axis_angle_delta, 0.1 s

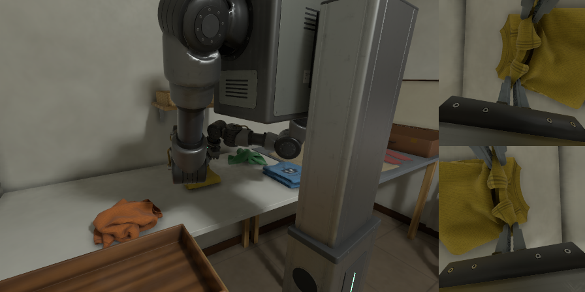R 569 -82 822, 44 4 -90, 89 -12 44, 7. L 588 38 822, 42 -17 -89, -89 12 -44, 8. Base. Camera -321 495 1234, 77 -57 -29, -60 -80 0

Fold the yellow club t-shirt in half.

right position: 0.9 -0.2 -2.4; rotation: 0.00 -0.99 -0.11 0.2; gripper: 0.8
left position: 1.0 -0.1 -2.4; rotation: -0.32 -0.95 0.01 0.2; gripper: 0.8
base: 0.0 0.0 0.0
